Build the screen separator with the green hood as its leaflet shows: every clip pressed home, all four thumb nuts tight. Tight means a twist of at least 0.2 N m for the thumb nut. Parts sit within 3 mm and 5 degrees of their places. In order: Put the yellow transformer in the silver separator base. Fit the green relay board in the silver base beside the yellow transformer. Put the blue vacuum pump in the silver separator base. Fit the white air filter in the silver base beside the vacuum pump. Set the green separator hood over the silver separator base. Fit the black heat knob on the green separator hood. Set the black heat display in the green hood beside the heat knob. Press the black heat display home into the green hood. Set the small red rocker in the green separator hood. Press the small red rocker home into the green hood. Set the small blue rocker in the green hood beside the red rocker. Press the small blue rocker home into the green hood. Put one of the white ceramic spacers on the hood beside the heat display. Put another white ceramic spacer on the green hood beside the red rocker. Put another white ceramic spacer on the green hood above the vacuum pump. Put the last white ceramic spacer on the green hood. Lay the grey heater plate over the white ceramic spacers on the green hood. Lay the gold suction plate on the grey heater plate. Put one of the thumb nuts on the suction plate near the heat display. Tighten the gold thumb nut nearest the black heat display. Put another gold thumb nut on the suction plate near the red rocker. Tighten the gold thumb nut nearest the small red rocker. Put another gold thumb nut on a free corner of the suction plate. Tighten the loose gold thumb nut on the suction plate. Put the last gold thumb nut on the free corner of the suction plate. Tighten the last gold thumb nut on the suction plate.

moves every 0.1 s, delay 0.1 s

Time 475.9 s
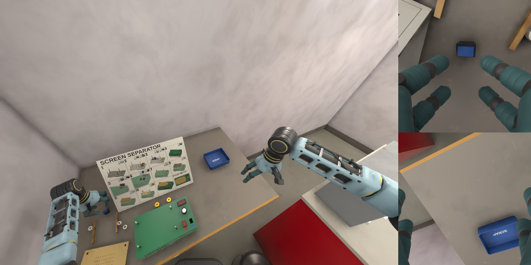C543 R565631322501600500400501500111t519434631i519566631m481566631r481434631e618578266 L377683310503600507431507428029t519523631i519477631m481477631r481523631e418619242 E500543

hold
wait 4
L500501499
L500503499
L500505499
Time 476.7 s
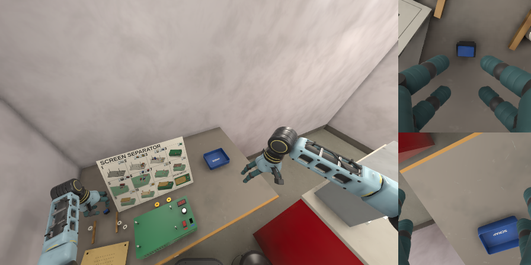C543 R565631322501600500400501500111t519434631i519566631m481566631r481434631e618578266 L377683310503600507431507428029t519523631i519477631m481477631r481523631e418619242 E500543

L500507499
L501507499
L501507499
L501507499
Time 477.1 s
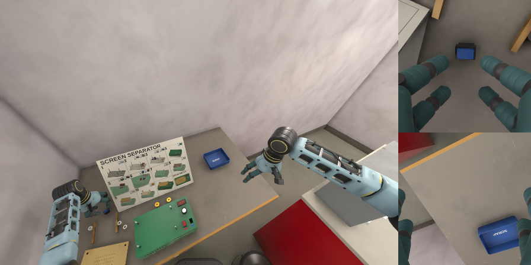C543 R565631322501600500400501500111t519434631i519566631m481566631r481434631e618578266 L377685310503600507431507428029t519523631i519477631m481477631r481523631e418619242 E500543

L500507499e503501504
L500507499
L500507499
L500506499
